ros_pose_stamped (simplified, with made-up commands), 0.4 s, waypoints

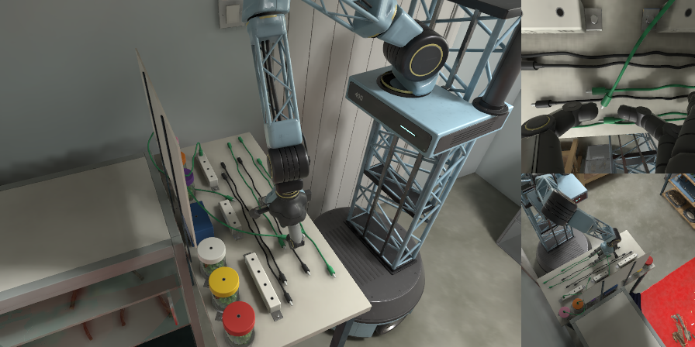R 534 138 880, -10 -5 -99, -14 -99 6, 29, tips 0 -27 158, 30 124 157, 0 25 160, -30 125 157. Camera 910 665 1678, -36 -65 -67, -88 47 1
pose: {position: {x: 0.5342, y: 0.1379, z: 0.8803}, orientation: {x: 0.996, y: -0.072, z: -0.047, w: 0.029}}
gripper: {position: 0.0287}
thumb: {thumb_x: 0.0000, thumb_y: -0.0272, thumb_z: 0.1580}
index: {index_x: 0.0303, index_y: 0.1244, index_z: 0.1569}
middle: {middle_x: 0.0000, middle_y: 0.0248, middle_z: 0.1600}
ring: {ring_x: -0.0303, ring_y: 0.1249, ring_z: 0.1569}

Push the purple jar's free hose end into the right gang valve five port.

pose: {position: {x: 0.5392, y: 0.1369, z: 0.8611}, orientation: {x: 0.998, y: -0.017, z: -0.056, w: 0.030}}
gripper: {position: 0.0291}
thumb: {thumb_x: 0.0000, thumb_y: -0.0271, thumb_z: 0.1579}
index: {index_x: 0.0303, index_y: 0.1245, index_z: 0.1568}
middle: {middle_x: 0.0000, middle_y: 0.0250, middle_z: 0.1594}
ring: {ring_x: -0.0303, ring_y: 0.1252, ring_z: 0.1565}
